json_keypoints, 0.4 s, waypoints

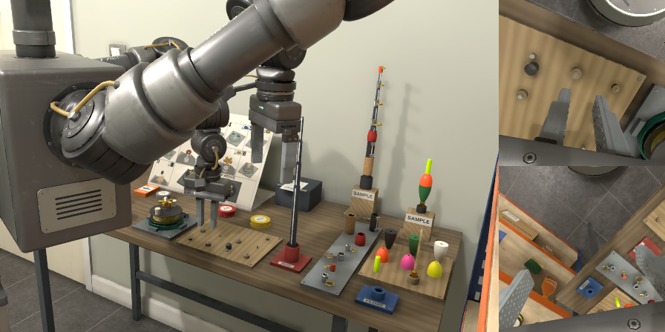R 355 -269 314, 0 0 -100, 26 97 0, 110. L 433 48 59, -1 0 -100, -52 86 0, 25. Camera -159 -835 561, 60 73 -31, 78 -62 4
{"right": {"points": [355.6, -269.0, 434.0, 338.1, -332.2, 314.4, 372.0, -206.7, 313.7]}, "left": {"points": [433.9, 48.1, 178.8, 421.6, 67.3, 58.9, 444.7, 28.8, 58.7]}}

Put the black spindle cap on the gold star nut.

{"right": {"points": [356.4, -268.7, 433.5, 338.7, -331.8, 313.7, 372.7, -206.3, 313.2]}, "left": {"points": [459.3, -10.6, 155.1, 447.6, 7.6, 35.0, 470.6, -30.4, 35.2]}}
